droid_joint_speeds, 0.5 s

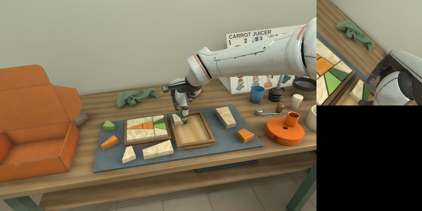R joints -30 1 115 -21 32 12, 556 282 78, 1 0 -100, 94 34 1, 29, tips 22 32 176, 22 101 178, 9 62 105, -14 57 94, -30 55 84. Torso joints 340. Base. Camera -57 293 571, 80 10 -59, 6 -99 -8

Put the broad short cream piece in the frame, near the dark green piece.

[-0.12, -0.02, -0.02, 1.11, 0.13, -1.79, 0.82, -0.001, 0.004, 0.000, 0.002, 0.000, -0.001, 0.000, -0.001, -0.001, -0.002, 0.000, -0.001, 0.000, -0.001, 0.000, 0.000, 0.000, 0.000, 0.000]
